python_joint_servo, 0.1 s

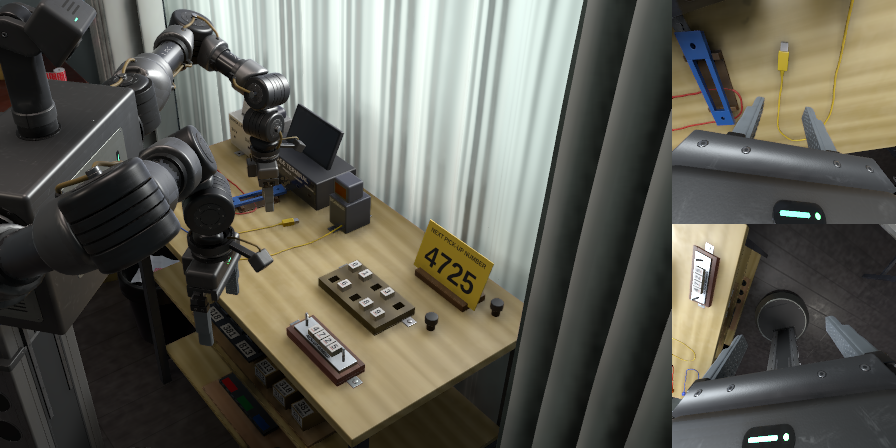R joints 125 17 -101 131 -67 25 -154, 371 -108 332, 0 0 -100, 0 -100 0, 110. L joints 94 99 -117 124 -71 -13 136, 238 548 91, 0 -1 -100, 40 -92 1, 54. Torso joints 785. Base. Camera 751 -957 1164, -18 79 -59, 97 22 0
right.servo_j([2.189, 0.302, -1.766, 2.293, -1.164, 0.437, -2.689])
right.gripper.move(0.110)
left.servo_j([1.646, 1.735, -2.040, 2.166, -1.242, -0.222, 2.377])
left.gripper.move(0.054)
torso.move(0.785)
base.move(0.000, 0.000, 0.000)

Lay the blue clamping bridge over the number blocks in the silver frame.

right.servo_j([2.191, 0.303, -1.766, 2.292, -1.165, 0.439, -2.691])
left.servo_j([1.583, 1.861, -1.964, 2.055, -1.232, -0.179, 2.286])
